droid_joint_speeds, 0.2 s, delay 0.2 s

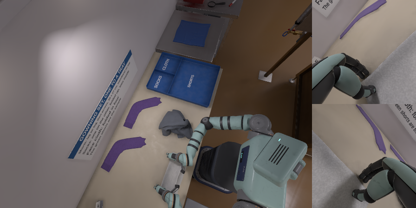R joints 67 7 -64 85 57 -111 116, 479 103 15, 0 0 -100, 100 0 0, 26, tips 13 20 104, 18 59 106, 4 59 105. L joints 39 77 -50 115 59 -64 77, 484 322 14, -1 0 -100, -100 -1 1, 26, tips 13 -20 104, 18 -58 105, 3 -59 105. Torso joints 252. Base. Camera 462 163 1213, 22 -33 -92, -92 -37 -10

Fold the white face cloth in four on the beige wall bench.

[0.00, 0.00, 0.00, -0.01, 0.00, 0.01, -0.01, 0.71, 0.000, 0.015, -0.002, 0.000, -0.015, 0.000, 0.000, -0.016, 0.000, 0.00, 0.00, 0.00, -0.01, 0.00, 0.00, -0.01, 0.70, -0.001, -0.012, -0.002, 0.000, 0.019, 0.002, 0.000, 0.013, 0.000, 0.000, 0.000, 0.000, 0.00]
